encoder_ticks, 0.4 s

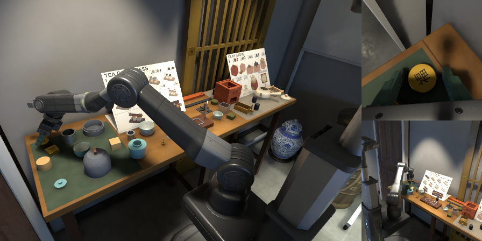R joints -39 66 37 16 47 150, 710 505 839, 26 47 -84, 88 -48 0, 62. Torso joints 378. Base. Camera -210 476 1472, 64 -52 -56, -59 -81 7
1604,2802,2467,2232,2584,3756,62,378,0,0,2048

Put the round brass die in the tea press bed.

1605,2818,2467,2236,2568,3748,62,378,0,0,2048
